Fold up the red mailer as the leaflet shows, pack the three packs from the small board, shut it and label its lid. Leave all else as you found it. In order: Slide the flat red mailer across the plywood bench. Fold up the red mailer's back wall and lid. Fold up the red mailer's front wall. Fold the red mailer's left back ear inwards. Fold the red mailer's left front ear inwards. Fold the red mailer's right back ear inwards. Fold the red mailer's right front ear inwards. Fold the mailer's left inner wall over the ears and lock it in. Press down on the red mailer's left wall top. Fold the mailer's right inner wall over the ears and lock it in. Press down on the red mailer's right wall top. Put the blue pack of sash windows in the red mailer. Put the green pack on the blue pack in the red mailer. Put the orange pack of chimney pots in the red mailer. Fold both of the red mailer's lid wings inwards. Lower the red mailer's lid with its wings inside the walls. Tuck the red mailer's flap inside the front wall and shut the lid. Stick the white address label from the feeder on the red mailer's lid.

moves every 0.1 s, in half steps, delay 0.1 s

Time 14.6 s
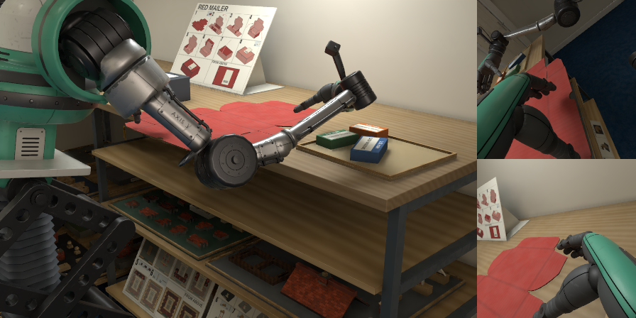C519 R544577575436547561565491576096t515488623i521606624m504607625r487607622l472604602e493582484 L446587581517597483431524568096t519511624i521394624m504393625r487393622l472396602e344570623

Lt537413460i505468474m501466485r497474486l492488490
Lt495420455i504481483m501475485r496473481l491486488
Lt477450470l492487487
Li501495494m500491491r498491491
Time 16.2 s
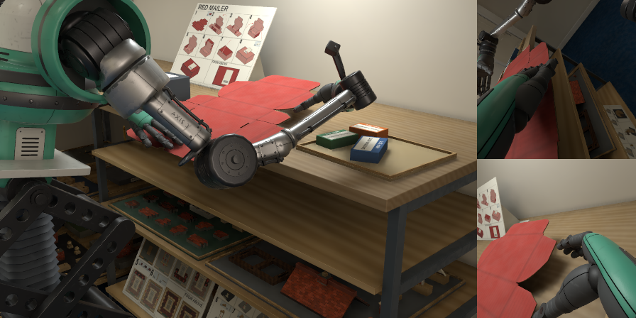C519 R544577575436547561565491576096t515488623i521606624m504607625r487607622l472604602e493582484 L448611583540592503437525573029t556396575i526358599m504346601r482355598l460379588e333572616

R494500508500496500500 L511520511523500475500i501498497
R487502519500492500500 L510518508521500479500i501498497
R470506545500482500500 L506510506515500487500i501498496
R453510568500472502500 L504504504506500492500i501498496
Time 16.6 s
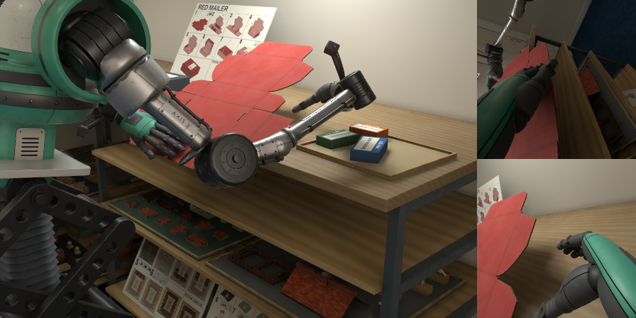C519 R543577577434547559563491577096t515488623i521606624m504607625r487607622l472604602e493582485 L451614586556581517442524578030t556396575i527358599m504346601r482355598l460379588e330572613

R444512579500468500500 Li500499497m500502502
R446514577500468500500 Li500498496
R449516570500472500500 Li500498495
R449516564500476498500 Li500500498
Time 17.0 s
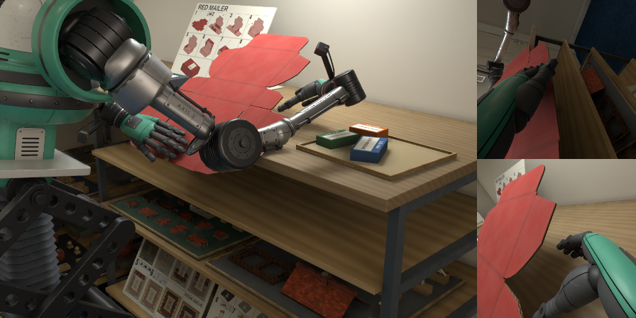C519 R532580592423547543544491589096t515488623i521606624m504607625r487607622l472604602e495578498 L452615586559578519443524578029t556396575i527358599m505347602r482355598l460379588e329572612

R449516562500476498500 L498500500500498502500i500499498
R453514558500478500500 L502496500498498504500i500499500
R470508537498486500500 L522482507492496508500i500500501
L541468514483492511500m499502503
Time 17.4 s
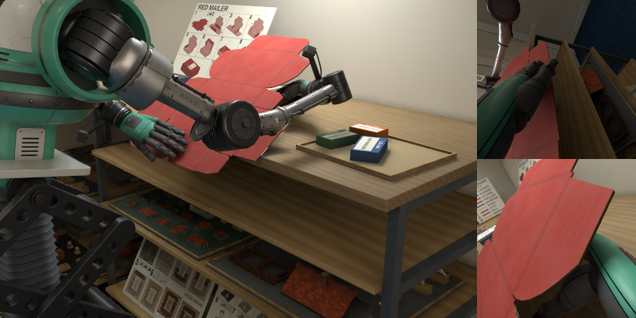C519 R521583605416547528527491596096t515488623i521606624m504607625r487607622l472604602e495572511 L451615586558579519442524578031t556396575i527356596m505346601r482355598l460379588e329572612

R502500500 L553462513479486513500m499502503
L558466511477480513500
L562472511477474513500
L562478511477472511500m498502503
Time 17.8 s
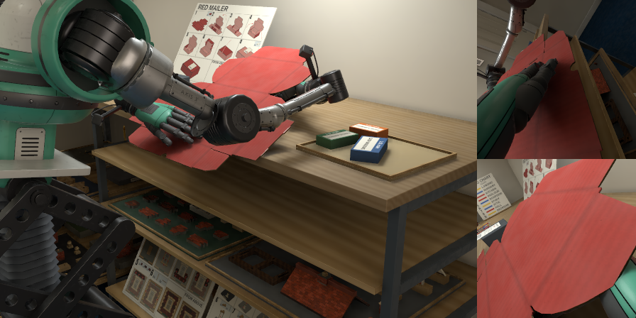C519 R519583606416547526525492596096t515488623i521606624m504607625r487607622l472604602e495571513 L461608588550586512434529569030t556396575i527357597m506345601r483355597l460379588e340581612

R502498502 L556488511477472513500
R502496504 L544500508477476517500m497502503
R504492506502502500500 L522520501477482523500i499500500m497504504
R504488508 L502536494479486529500m496505505r498502503
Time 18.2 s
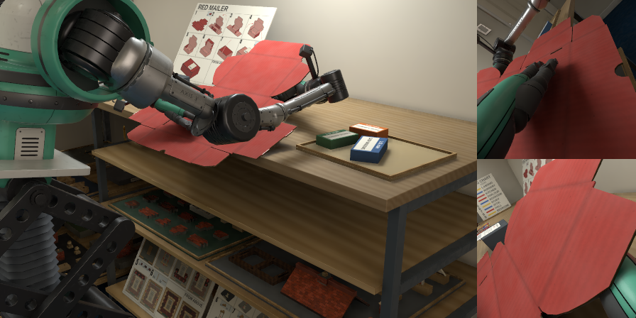C519 R520583607416547526525492596096t515488623i521606624m504607625r487607622l472604602e495571514 L472604589541591504421534551031t556396575i527356597m506344599r484354596l460379588e354589608

R500482510 L492542492480490531500
R492478508498498498500 L490542494483492529500m496506507r498503504l500498497
R476474501498490498500t508498500 L492536496i500503503r499502502
R462472494498484500500t510496500 L494528500499498516500m497507508r499502503
